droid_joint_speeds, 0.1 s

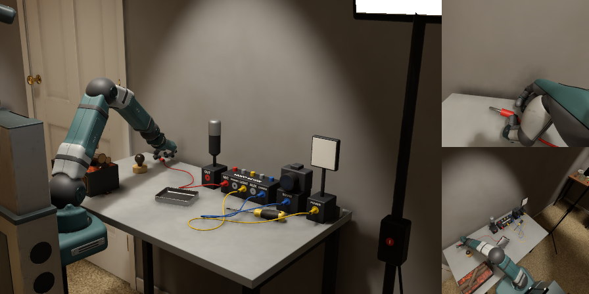R joints -21 32 99 2 47, 671 275 16, 13 52 -84, 97 -25 0, 11, tips 17 28 107, 18 66 107, 6 44 74. Torso joints 411. Camera -636 -1294 669, 70 66 -28, 69 -73 1

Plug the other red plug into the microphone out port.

[-0.03, 0.15, -0.05, -0.07, -0.02, 0.88, 0.000, 0.000, 0.000, 0.000, 0.000, 0.000, 0.000, 0.000, 0.000, 0.000]
